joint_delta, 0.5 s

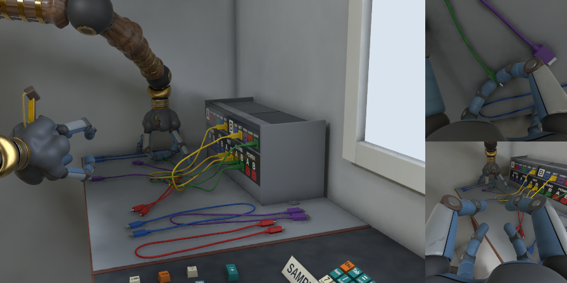R joints 76 83 -147 141 -83 -29 -98, 441 -67 980, 54 82 -18, 52 -49 -70, 55, tips 0 -37 179, 37 0 179, 0 37 178, -37 0 178. L joints -26 86 116 87 -87 -63 -35, 709 398 801, 0 0 -100, -89 -46 0, 7, tips 0 13 162, 142 0 160, 0 -13 161, -142 0 161. Torso joints 347. Base. Camera 460 -1056 1209, 27 93 -23, 96 -29 -3

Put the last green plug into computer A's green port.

R501501501502501500499499t500500500m500501500r500500500 L490534485527475483496493t500496498i489500508m501506497r510500507 T499 B500500500
